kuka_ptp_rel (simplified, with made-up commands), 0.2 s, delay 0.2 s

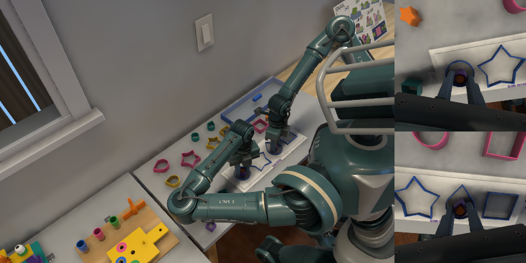R joints 129 12 -126 120 -63 52 69, 325 -35 35, -1 0 -100, 32 -95 0, 26. L joints 78 45 -76 130 88 -99 61, 332 140 36, -1 0 -100, -39 -92 1, 26. Torso joints 262. Base. Camera -140 649 963, 57 -40 -71, -66 -75 -10

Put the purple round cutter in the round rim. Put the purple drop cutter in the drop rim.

R: PTP_REL {A1 0.06, A2 0.01, A3 0.11, A4 -0.01, A5 0.09, A6 0.07, A7 0.01}
R: GRIP(35.6)
L: PTP_REL {A1 -0.02, A2 -0.04, A3 -0.01, A4 -0.07, A5 -0.06, A6 0.01, A7 -0.02}
L: GRIP(35.7)
